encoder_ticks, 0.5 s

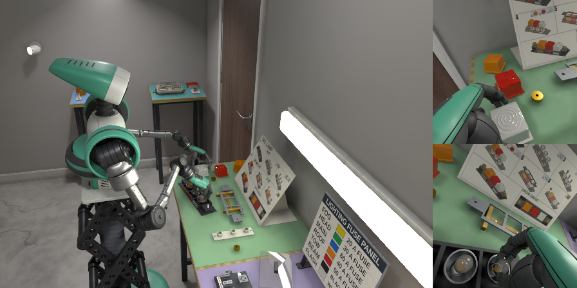R joints 20 14 -56 108 -12 -93 69, 403 -4 50, 1 1 -100, 97 -26 1, 15, tips 11 31 124, 24 61 125, 5 62 125, -10 43 56, -22 42 51. L joints 1 46 -13 99 58 -44 21, 474 264 37, 2 -45 -89, -100 -4 -1, 69, tips 15 -5 124, 24 -89 126, 6 -89 126, -10 -40 66, -21 -39 60. Torso joints 375. Base. Camera 9 -1458 1124, 27 84 -46, 96 -29 2
2276,2207,1416,3271,1914,987,2837,15,11,31,124,24,61,125,5,62,125,-10,43,56,-22,42,51,2062,2573,1900,3174,2706,1550,2284,69,15,-5,124,24,-89,126,6,-89,126,-10,-40,66,-21,-39,60,375,0,0,2048

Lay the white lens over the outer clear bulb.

2272,2138,1421,3211,1840,893,2951,0,22,52,117,21,49,121,5,50,120,-10,44,55,-21,42,51,2063,2572,1899,3172,2706,1551,2284,69,15,-5,124,24,-89,125,7,-89,125,-10,-40,66,-21,-39,60,375,0,0,2048
